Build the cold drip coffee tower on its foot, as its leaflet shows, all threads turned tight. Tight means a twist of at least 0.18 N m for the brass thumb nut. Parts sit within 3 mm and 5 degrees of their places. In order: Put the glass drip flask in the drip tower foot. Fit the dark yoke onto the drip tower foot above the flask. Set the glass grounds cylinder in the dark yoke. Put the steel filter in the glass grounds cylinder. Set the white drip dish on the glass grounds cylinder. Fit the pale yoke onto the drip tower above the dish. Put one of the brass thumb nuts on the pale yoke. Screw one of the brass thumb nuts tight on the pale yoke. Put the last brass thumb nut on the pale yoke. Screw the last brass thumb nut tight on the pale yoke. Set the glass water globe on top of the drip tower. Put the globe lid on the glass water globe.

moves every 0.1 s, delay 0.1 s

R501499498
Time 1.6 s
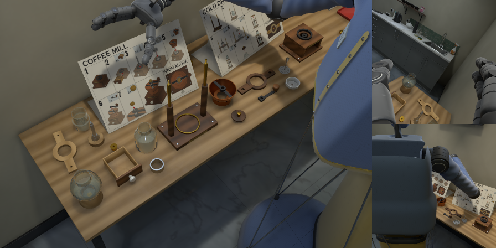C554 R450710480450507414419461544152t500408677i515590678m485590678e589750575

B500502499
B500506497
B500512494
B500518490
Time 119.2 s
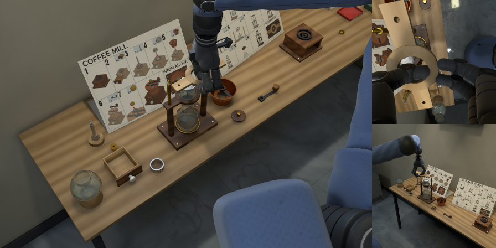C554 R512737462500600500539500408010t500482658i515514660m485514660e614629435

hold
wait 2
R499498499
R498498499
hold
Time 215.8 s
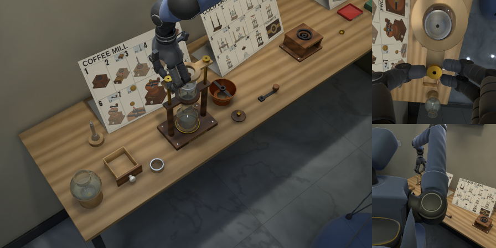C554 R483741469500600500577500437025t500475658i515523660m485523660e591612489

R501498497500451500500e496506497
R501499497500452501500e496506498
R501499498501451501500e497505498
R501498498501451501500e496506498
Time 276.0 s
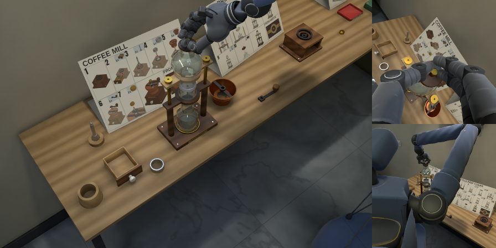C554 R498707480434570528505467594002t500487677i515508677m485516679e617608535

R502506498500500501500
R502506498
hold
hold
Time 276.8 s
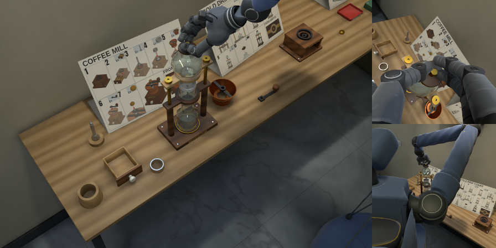C554 R498710479433569528505467594002t500487677i515508677m485516679e616610536

R501499499
hold
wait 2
Rt500502499m500496499
R501497498t500499500m500499500
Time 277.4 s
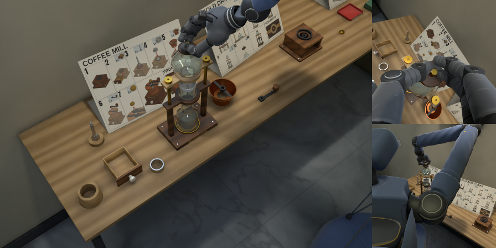C554 R498710480433569528505467594002t500487677i515508677m485516679e616610536

R502497498t500498500i500502500m500502500
R502497498t500497500i500503500m500503500
R502497498t500497500i500505500m500504500
R502495498t500492499i500510500m500507499
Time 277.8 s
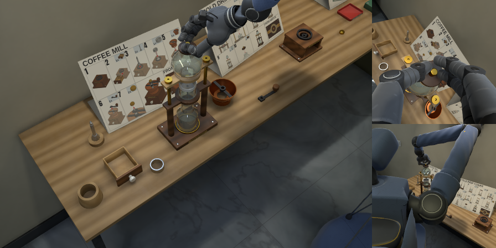C554 R499709480433569528505467594007t500484678i515509677m485519679e616610536

R506488496i500510501m500504499
R511480495t500496499i500508501m500501499
R514474493
R515472492m500498500e510485498
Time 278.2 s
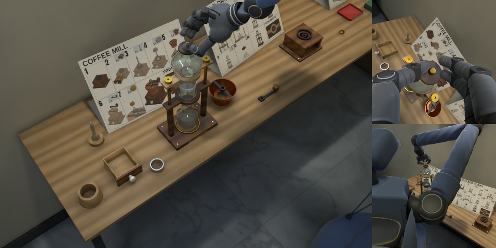C554 R500705479433569528505467594021t500477677i515519677m485523678e618608536

R512476493e509486498
R509481494
R505490497
R502495498
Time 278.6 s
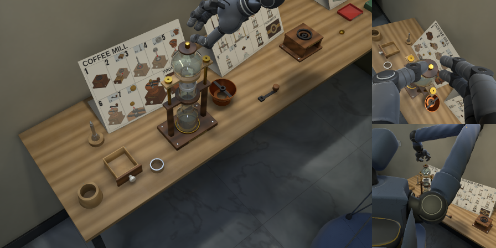C554 R506696477433569528505467594021t500477677i515520678m485521678e622601535

hold
hold
R507493496t500492500i500509500m500508500
R515486492t500483500i500518500m500517500
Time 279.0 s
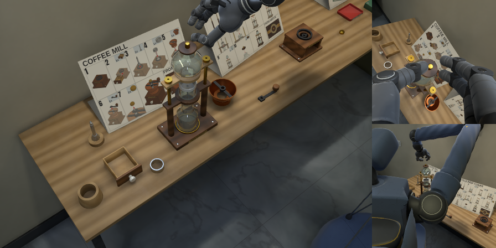C554 R506695477434569528505467594021t500477677i515520678m485521678e623600535

R526475488
R534469485
R537464483i500504500
R537465483e521475494
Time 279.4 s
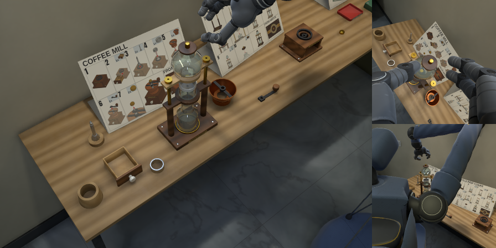C554 R515687473433569528505467594053t500461677i515537678m485537678e628595535

R529473486e521472490
R519481490e519473488
R509491494e511484492
hold
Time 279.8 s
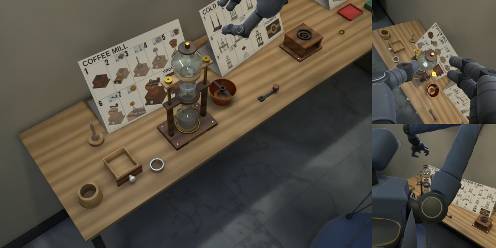C554 R527676468433569528505467594055t500461677i515538678m485538678e637583531

hold
hold
R501498499
hold
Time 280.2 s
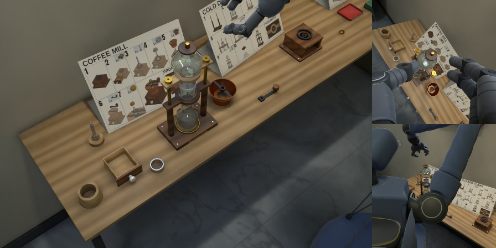C554 R527675468433569528505467594055t500461677i515538678m485538678e638581530

hold
R502498498
hold
R501498498
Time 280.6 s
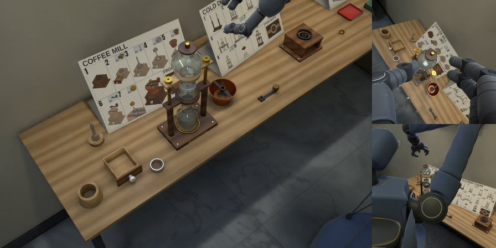C554 R527675467433569528505467594055t500461677i515538678m485538678e638581530

hold
hold
hold
hold
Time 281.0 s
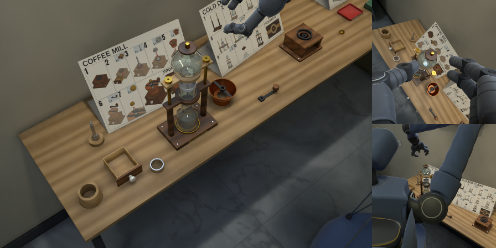C554 R527675467433569528505467594055t500461677i515538678m485538678e638581530

hold
hold
hold
hold
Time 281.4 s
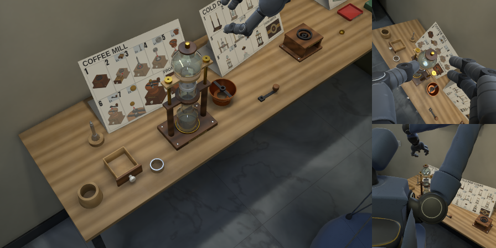C554 R527675467433569528505467594055t500461677i515538678m485538678e638581530

done
